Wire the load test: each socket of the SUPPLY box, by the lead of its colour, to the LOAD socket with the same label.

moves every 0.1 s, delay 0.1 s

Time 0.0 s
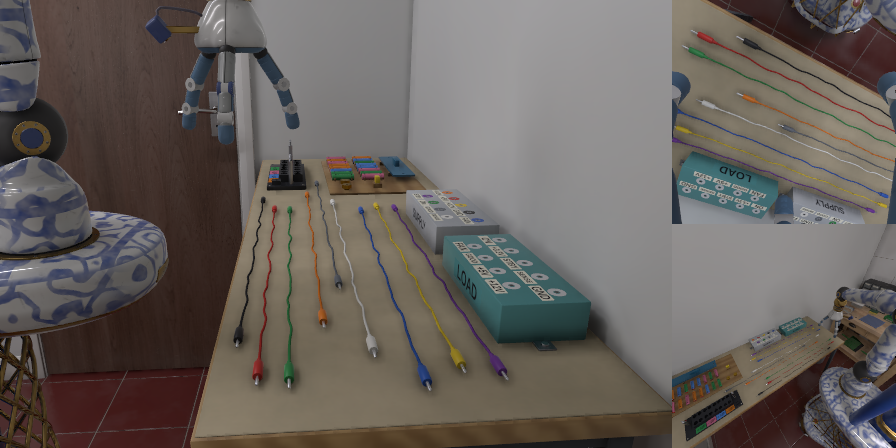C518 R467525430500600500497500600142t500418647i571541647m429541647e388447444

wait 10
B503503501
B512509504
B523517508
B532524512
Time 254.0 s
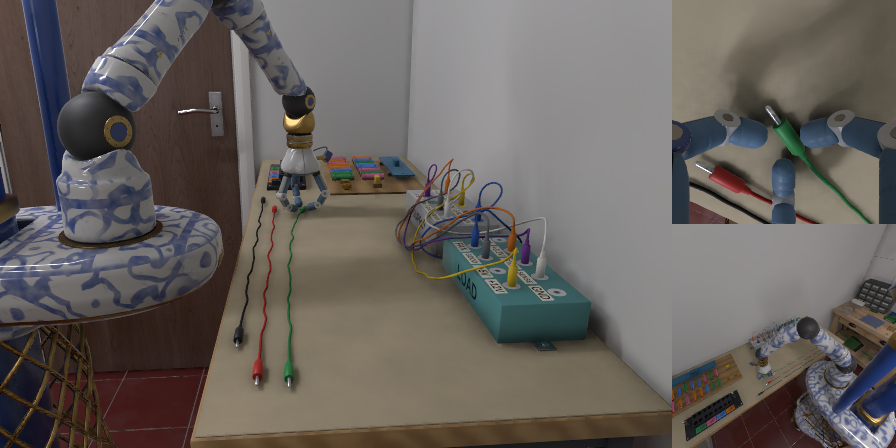C518 R478592557500600500529500404027t500478632i519511632m481511633e442473511

R500488495510508500500
R500485491516512500500
R499487488520516501500
R499488486522518502500
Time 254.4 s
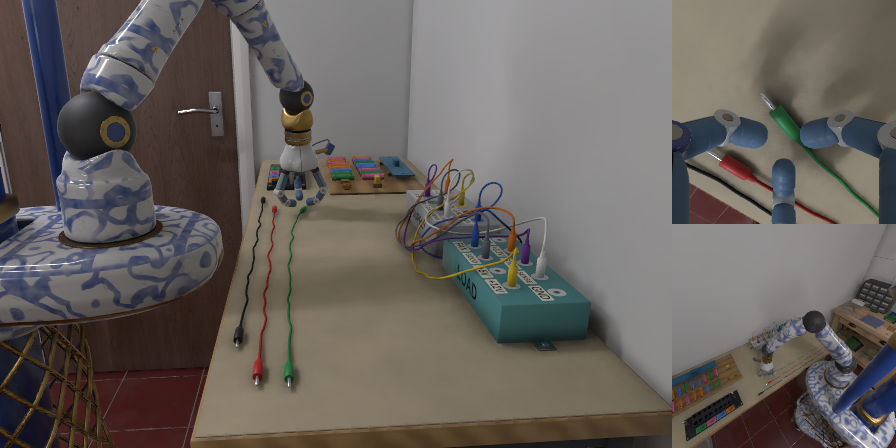C518 R478587555501598518515517403027t500478632i519511632m481511633e442467503

R499489485522518501500
R500493487520516501500
R500497489516513501500
R500502493512509501500
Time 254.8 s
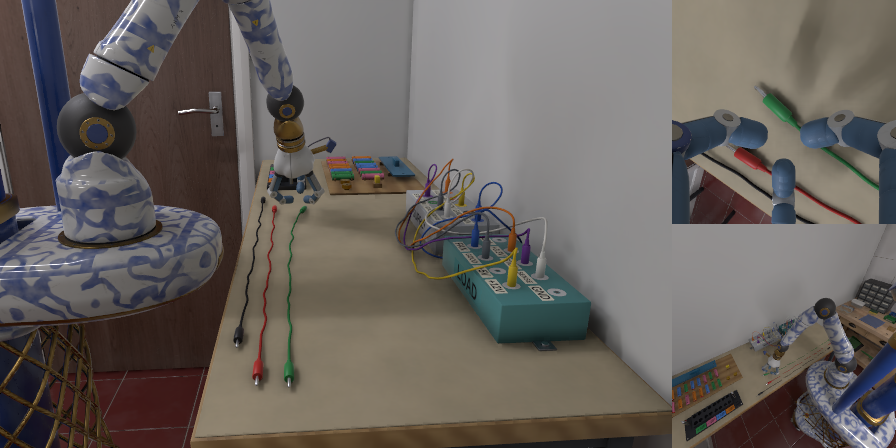C518 R478583549507589545491545411027t500478632i519511632m481511633e449461482

R500504497509506500500
R500503499505504500500
hold
hold
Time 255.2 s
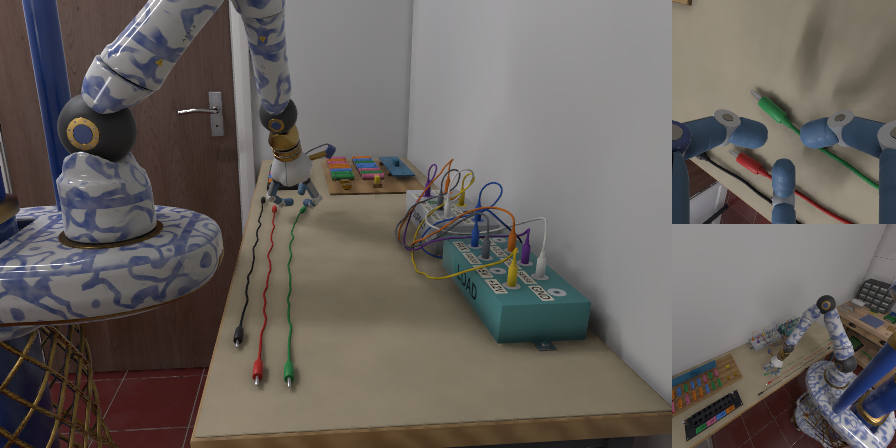C518 R478584548512584553483554418027t500478632i519511632m481511633e461466467

hold
R501501503
R502503507
R502506510
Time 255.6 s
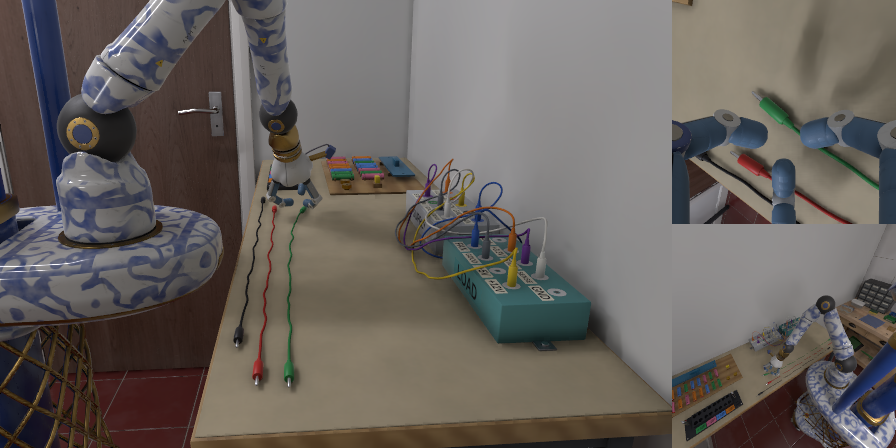C518 R479585549511584553483554418027t500478632i519511632m481511633e462467467

R502508512501499501500
R503509513
R502508513
R501507510
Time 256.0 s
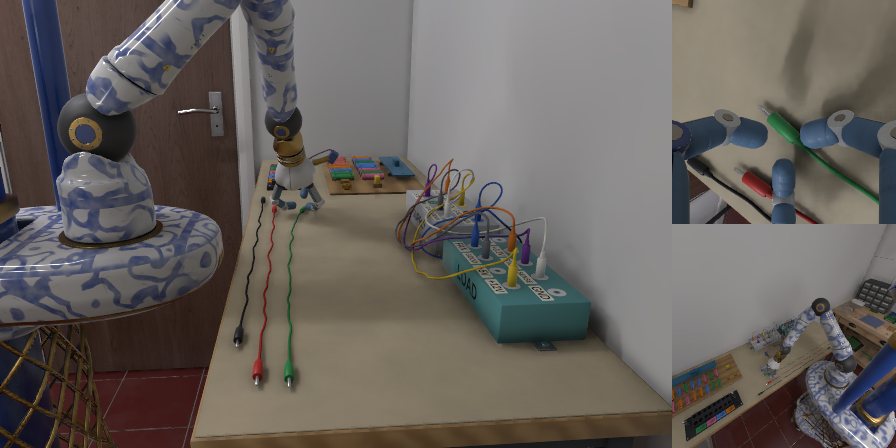C518 R480588554510584554483555418027t500478632i519511632m481511633e465471471

R501507505
R501508501
R500508500
R499506500
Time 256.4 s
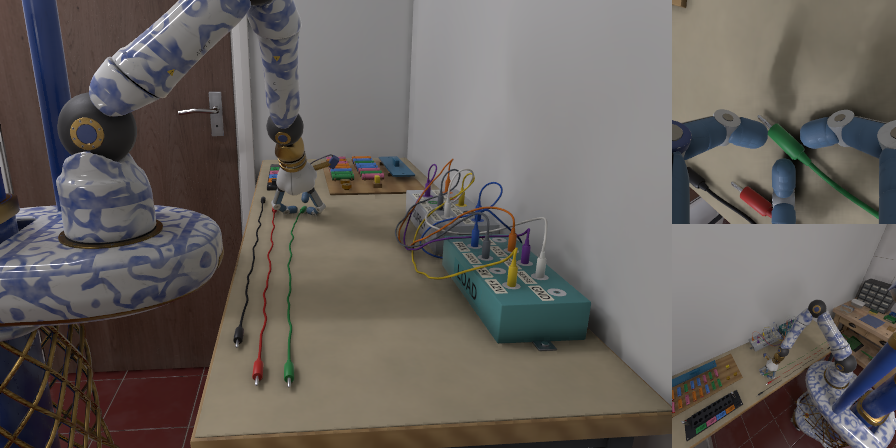C518 R480592556510584554483555418027t500478632i519510632m481510632e468474474

hold
Rt500505500i496500501m504500501
Rm504500501
Rt500505500
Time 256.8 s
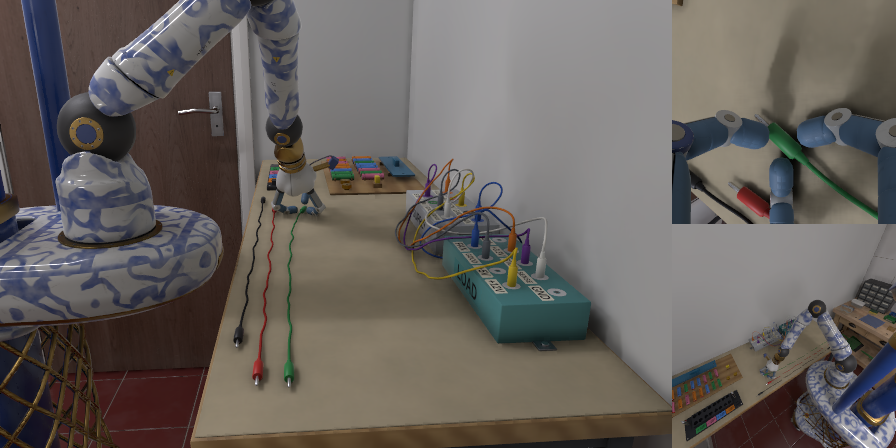C518 R480592556510584553484554418023t500481632i518508632m482508632e468474474

Rt500504501i495500501m505500501
R500503502t500503500m505500500
Rt500504500i495500500m505500500
Rt500499500i495499500m505499500
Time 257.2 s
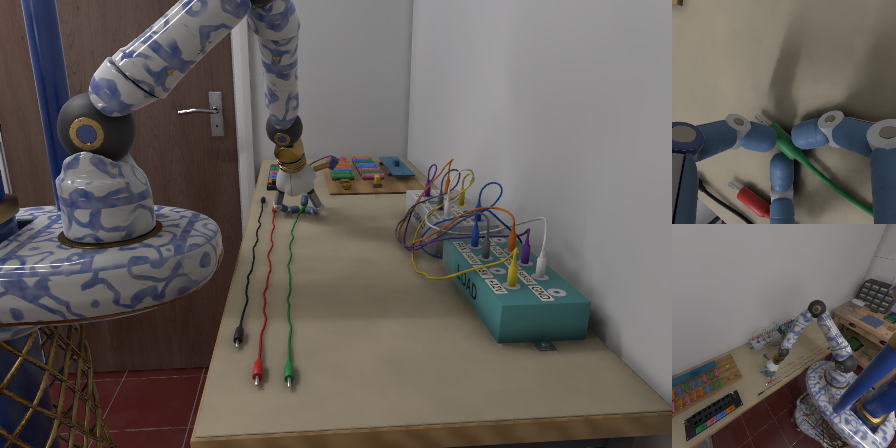C518 R480592556510584553484554418014t500486632i515506633m486506632e468474474

Ri495499500m500501500
Ri495499500
Rt500502499i498501498m503500498
Rt500504498i496500497m506499497
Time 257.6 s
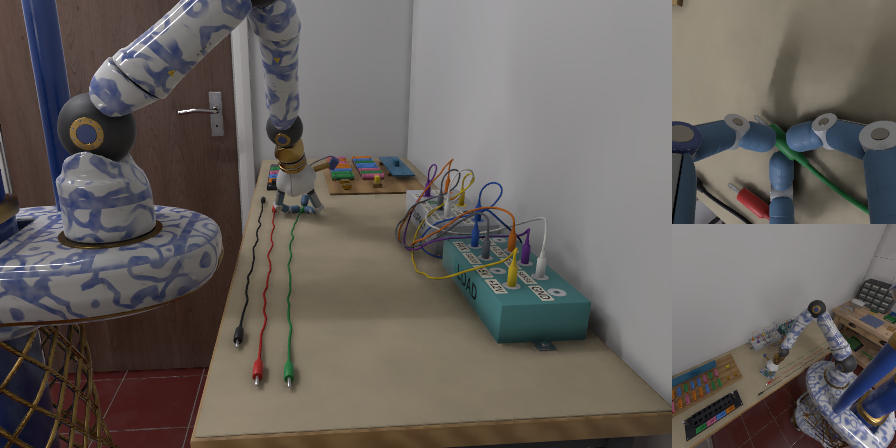C518 R480592556510584554483555418011t500485632i511504633m487505632e468475474

hold
Ri495500497m506498497
Ri494499497m507498497
Rt500502500i493499496
Ri492498495m508498496
hold
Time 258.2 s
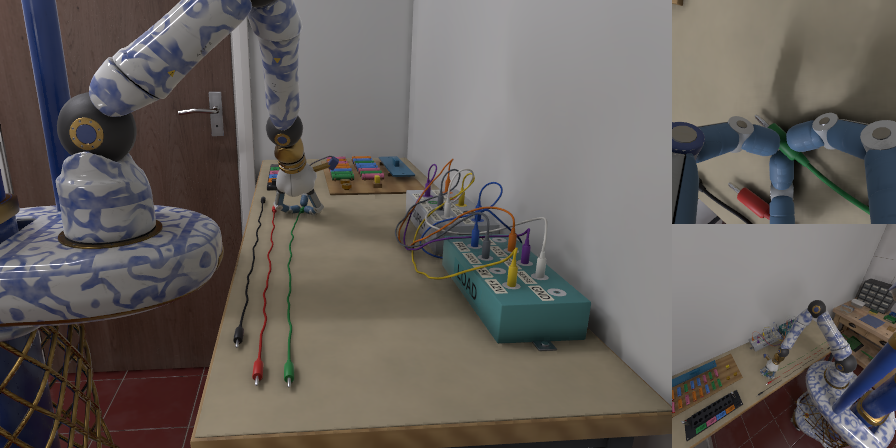C518 R480592556510584554484555418009t500488630i512504632m488505632e469475474

R500501501
R500498501
R500493500
R500489500
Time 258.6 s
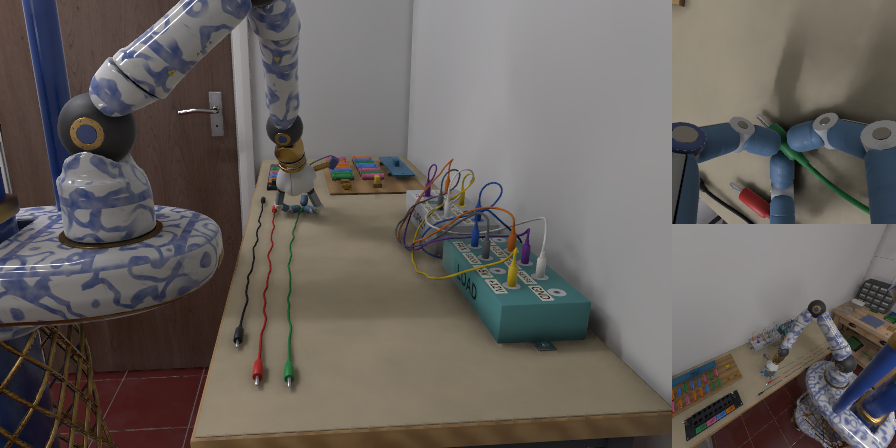C518 R480591557510584554483555418009t500488630i512505632m488505632e468474474

R500484500499498499500
R501477500496495497500m508498495
R505466498493490494500i491499494
R511453497489484490500
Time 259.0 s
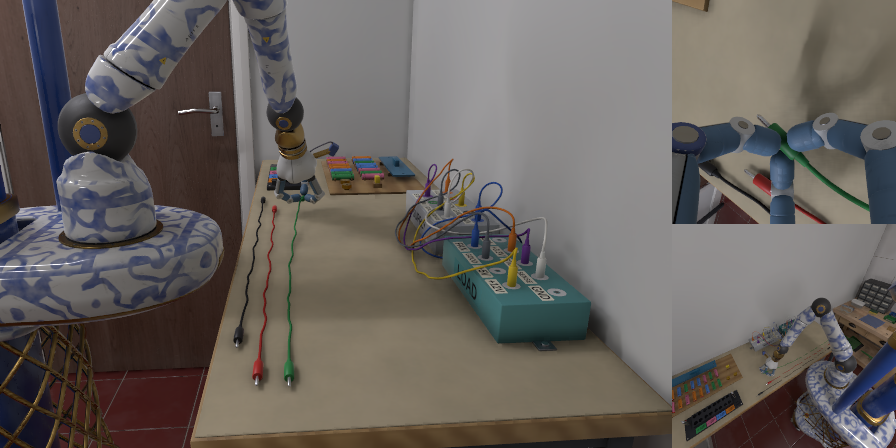C518 R480583556510585551490552415009t500488630i512505632m488505632e460467477

R520448493486479488500e443474519
R529452489485477486500t500500501
R538462484483477486500
R542467483483477486500
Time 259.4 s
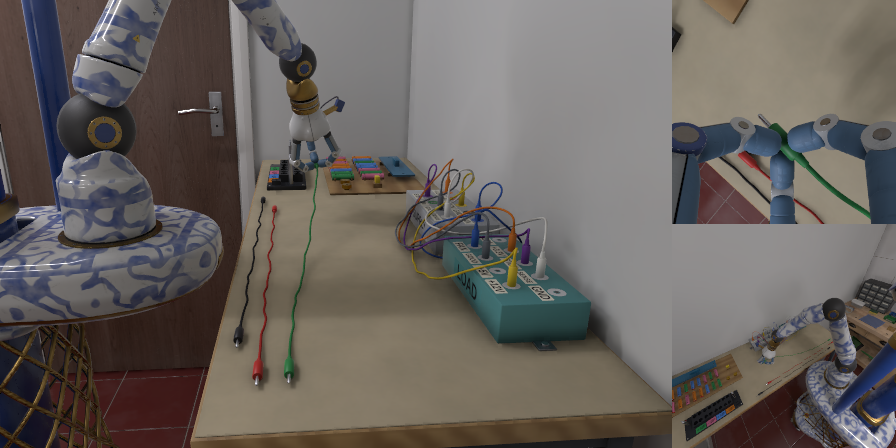C518 R490563552513592538526534409008t500489630i512505632m488505632e438456483

R544472483483477485500
R545477481484477485500
R545483481484476486500
R545488482484476486500
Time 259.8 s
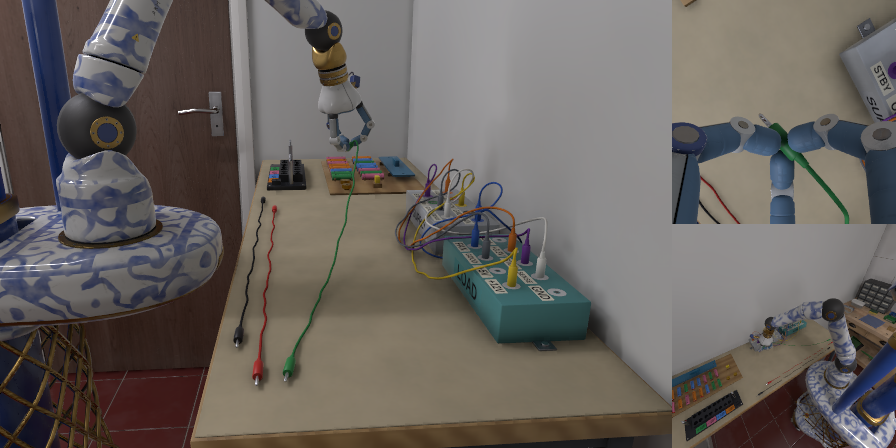C518 R509552545523595522560504420009t500488631i512505632m488505632e438456485

R544493482484477486500
R544498481484477485500
R545504481484477485500
R544509482484477485500m509498495
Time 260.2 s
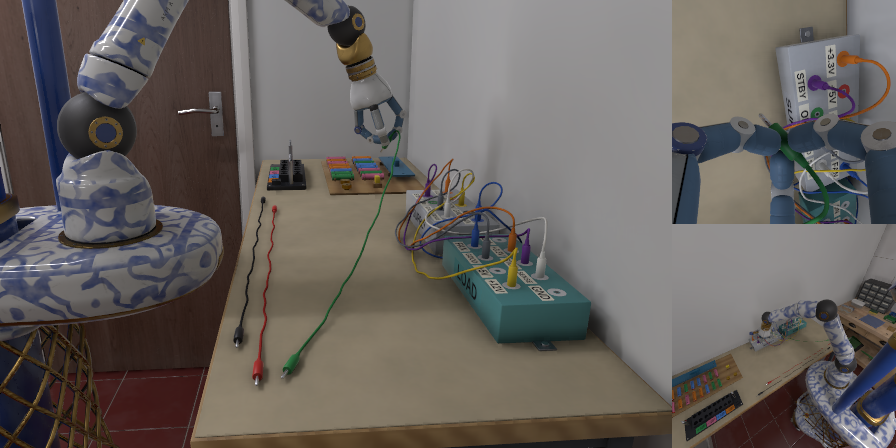C518 R529549536537592510581473449009t500488631i512505632m488505632e444459487

R543515482484476486500
R541522482484476486500
R534528486487479487500t500500501m509499494
R522533491490483489500
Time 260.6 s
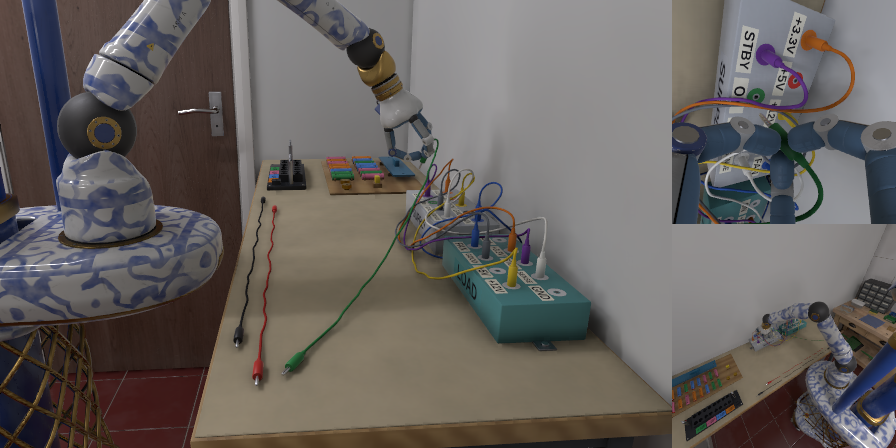C518 R548557529553585505584448487009t500488631i512505632m488505632e451465489

R511532495492488492500
R503527498495493495500
R500518500498496497500t500503498i492497495m508496495
R499508500
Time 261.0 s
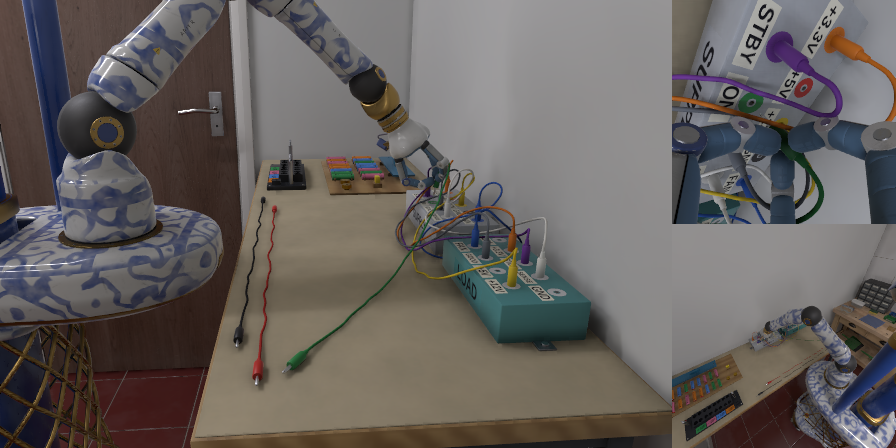C518 R552569527560580505579439506009t500489631i512506632m488505632e455471495

hold
Rm509497495
hold
hold
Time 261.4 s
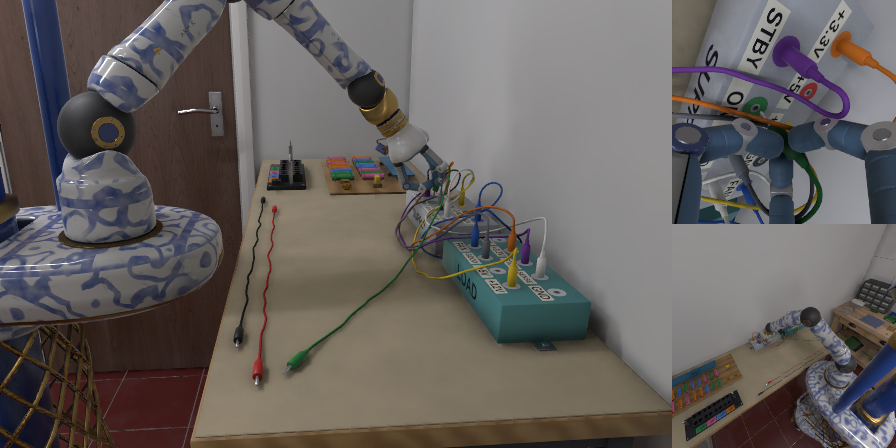C518 R552570527561579506579439507007t500491629i512505632m488504633e455471497

Ri491496495
hold
hold
R500501499
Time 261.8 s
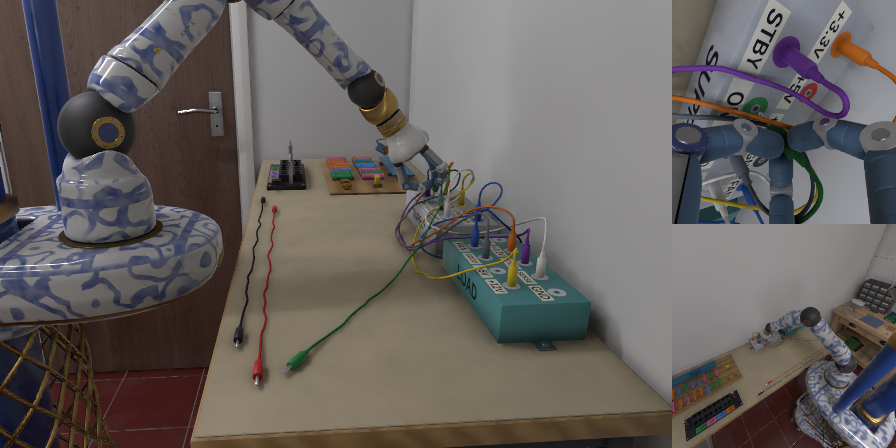C518 R552570527561579506579439507007t500491629i512505633m488504633e455471497

R502503495t500500501i493498496m507499496
R504505490
R505504487
R505502485t500500501m507498496
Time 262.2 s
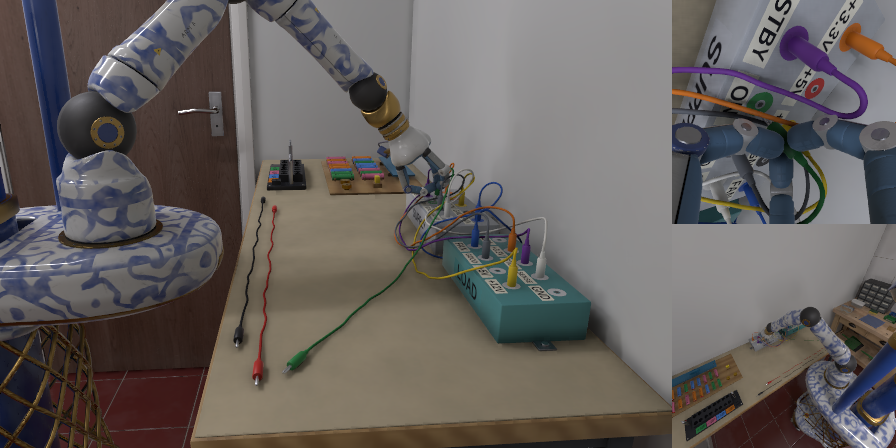C518 R553571524561579506579439507007t500491629i512505633m488504633e456472496

R505500484
R505499484
R503500490
R501500498
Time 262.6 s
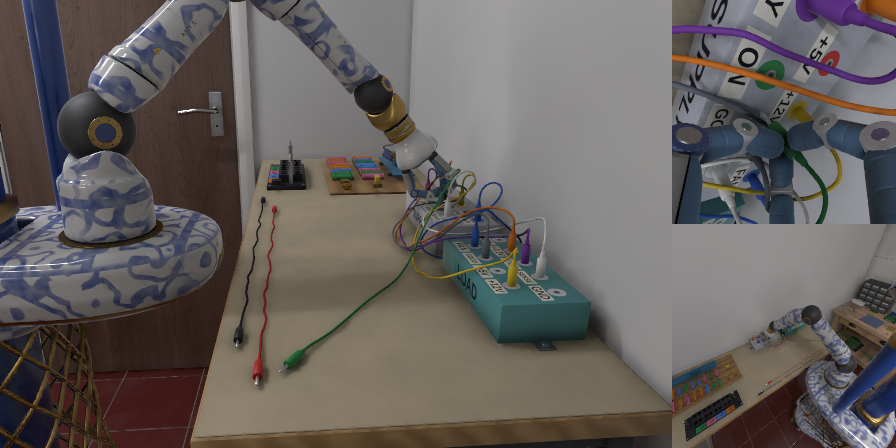C518 R556571518561579506579439507007t500491630i512505633m488504633e458471493

R497499509
R494498517
R493498521
R494499520
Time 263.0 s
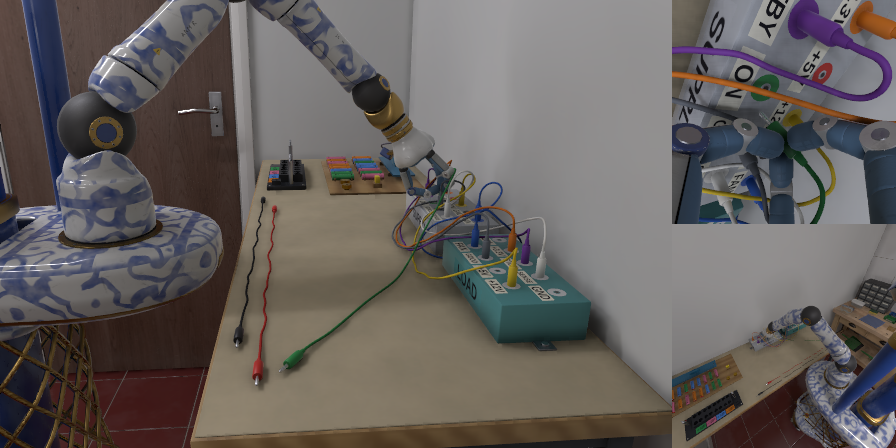C518 R554571523561579506579439507007t500491630i512505633m488504633e457471494

R496499512
hold
hold
hold
hold
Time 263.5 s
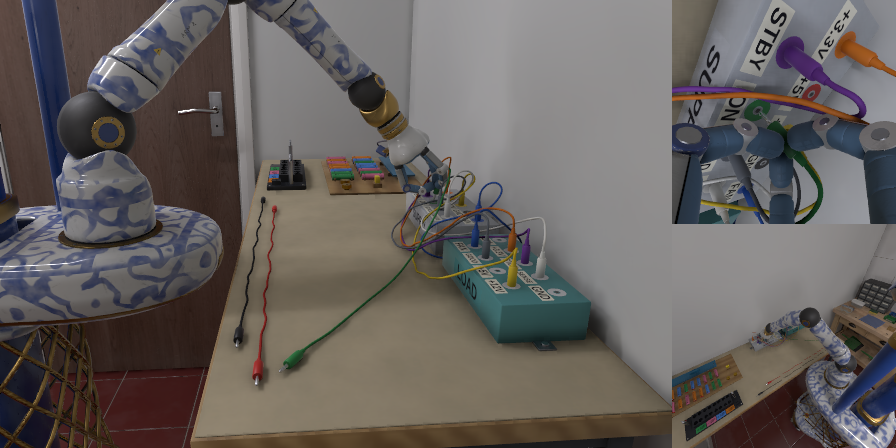C518 R553571527561579506579439507007t500491630i512505633m488504633e455472497

R501500499
R501501499
R500503500
R499503500
R499503500
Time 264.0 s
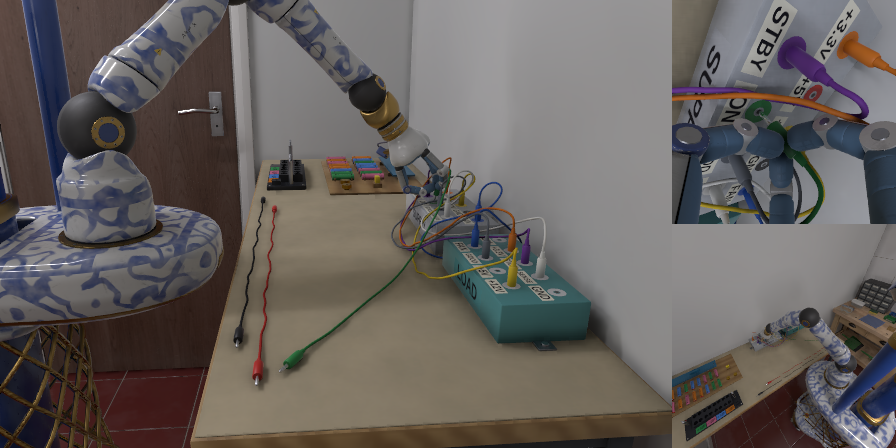C518 R553572527561579506579439507007t500491630i512505633m488504633e456472497

R500502500
hold
hold
R499500500499500506500
